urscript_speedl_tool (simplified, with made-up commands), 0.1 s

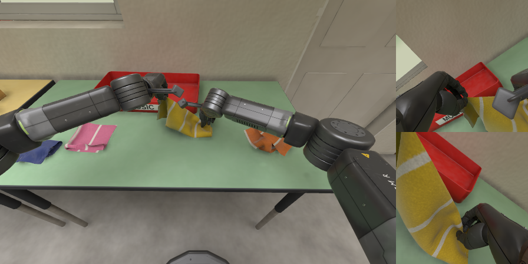R 20 492 499, -10 99 0, 1 0 100, 2, tips 15 41 123, 21 58 125, 4 59 125, -13 55 122, -28 57 109. L -123 345 491, 6 91 41, -2 42 -91, 0, tips 16 -44 123, 22 -55 126, 4 -54 124, -13 -49 121, -28 -52 109. Base. Head 0 40. Camera 513, 0 74 68, 100 0 0

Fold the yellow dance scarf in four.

right: speedl(in_tool([0.000, 0.000, 0.000, 0.00, 0.00, 0.00]), a=5)
right: rq_move(255)
right: set_thumb([0.000, 0.000, 0.000])
right: set_index([0.000, 0.000, 0.000])
right: set_middle([0.000, 0.000, 0.000])
right: set_ring([0.000, -0.010, 0.000])
right: set_little([0.000, 0.000, 0.000])
left: speedl(in_tool([0.000, 0.000, 0.000, 0.00, 0.00, 0.00]), a=5)
left: rq_move(255)
left: set_thumb([0.000, 0.000, 0.000])
left: set_index([0.000, 0.000, 0.000])
left: set_middle([0.000, 0.000, 0.000])
left: set_ring([0.000, 0.000, 0.000])
left: set_little([0.000, 0.000, 0.000])
set_base([0.000, 0.000, 0.00])
set_head([0.00, 0.00])
